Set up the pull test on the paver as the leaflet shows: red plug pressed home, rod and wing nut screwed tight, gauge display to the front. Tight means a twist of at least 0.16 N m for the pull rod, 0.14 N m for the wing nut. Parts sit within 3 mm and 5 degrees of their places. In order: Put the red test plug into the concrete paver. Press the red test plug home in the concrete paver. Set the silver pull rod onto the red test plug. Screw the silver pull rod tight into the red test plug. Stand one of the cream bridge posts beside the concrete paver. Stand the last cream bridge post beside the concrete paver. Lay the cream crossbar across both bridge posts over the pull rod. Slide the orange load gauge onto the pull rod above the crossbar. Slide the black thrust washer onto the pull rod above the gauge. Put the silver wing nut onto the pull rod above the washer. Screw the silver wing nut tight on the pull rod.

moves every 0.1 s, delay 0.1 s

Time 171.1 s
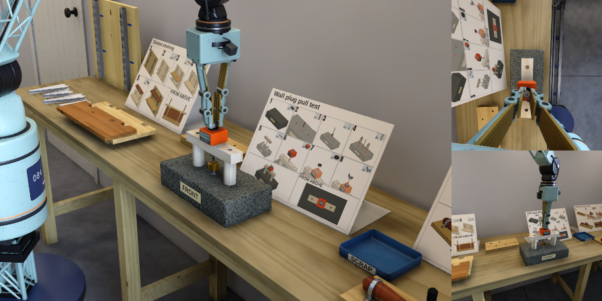C523 R493628616500600500407500464016e399483654

R500500500500541500500
R500500500500541500500
R500500500500540500500
R500500500500540500500
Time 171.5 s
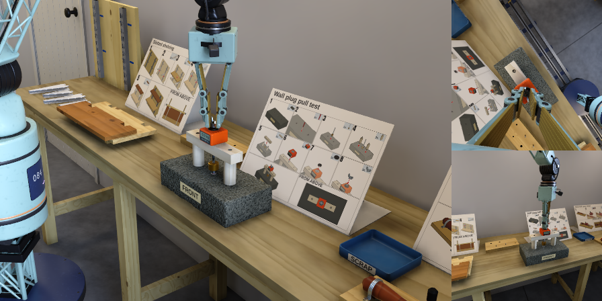C523 R493628616500600500402500518016e399483653

R500500500500541500500
R500500500500541500500
R500500500500540500500
R500500500500540500500
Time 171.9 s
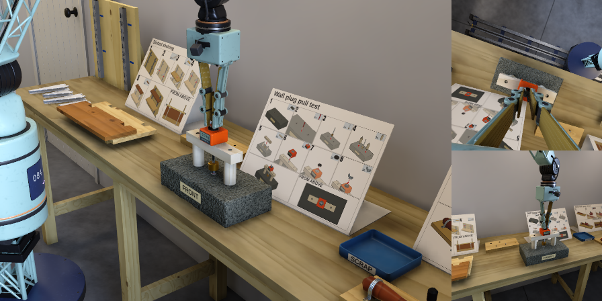C523 R493628616500600500430500572016e399483653

R500500500500541500500
R500500500500541500500
R500500500500540500500
R500500500500538500500
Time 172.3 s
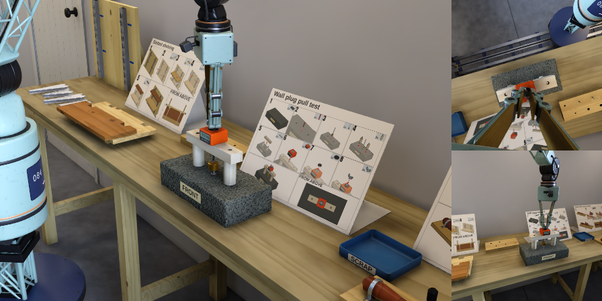C523 R493628616500600500485500599016e399483653

R500500500500524500500
hold
hold
hold
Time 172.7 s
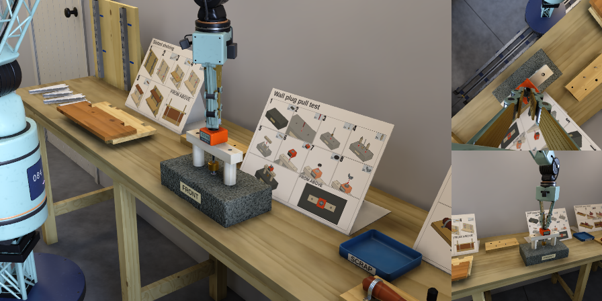C523 R493628616500600500521500598016e399483654

R500500500500500500537
hold
hold
hold
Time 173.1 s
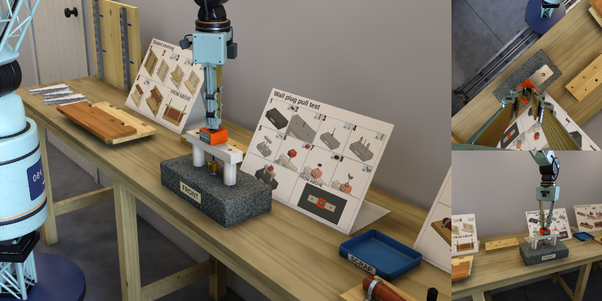C523 R493628616500600500521500598038e399483653

hold
hold
R500500500500491500500
R500500500500474500500
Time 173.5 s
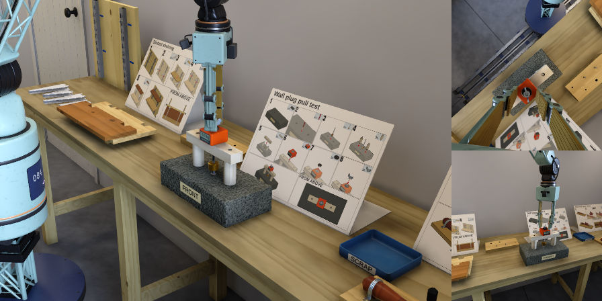C523 R493628616500600500519500598053e399483654

R500500500500463500500
R500500500500459500500
R500500500500459500500
R500500500499459500500
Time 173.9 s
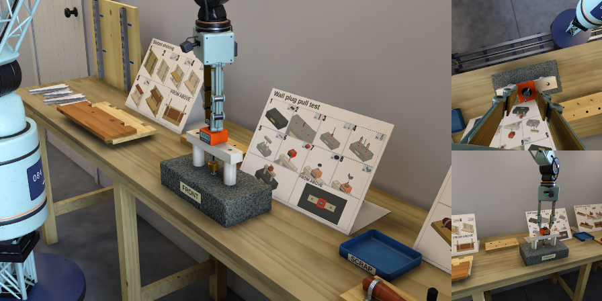C523 R493628616500600500465500594053e399483653

R500500500499460500500
R500499500500460500500
R500500500500460500500
R500500500500459500500
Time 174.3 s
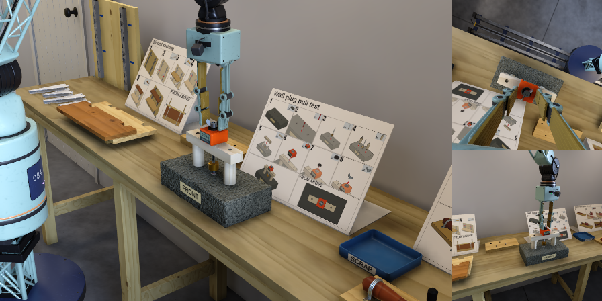C523 R493628615500600500413500550053e399483654

R500500500500459500500
R500500500500459500500
R500500500500460500500
R500500500500460500500
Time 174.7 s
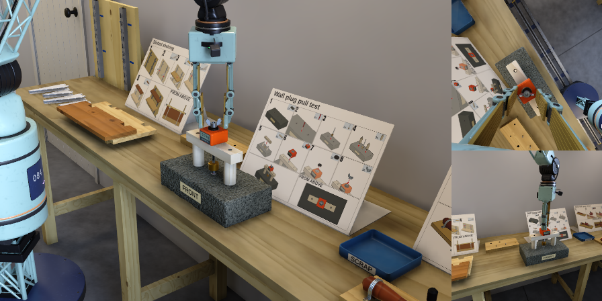C523 R493628616500600500400500490053e399483654

R500500500500459500500
R500500500500459500500
R500500500500460500500
R500500500500460500500
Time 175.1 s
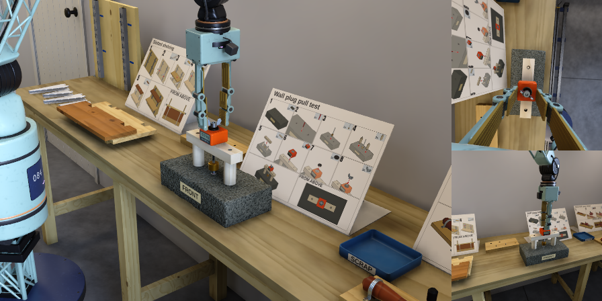C523 R493628615500600500425501434053e399483654

R500500500500459500500
R500500500499460500500
R500500500499460500500
R500499500500459500500
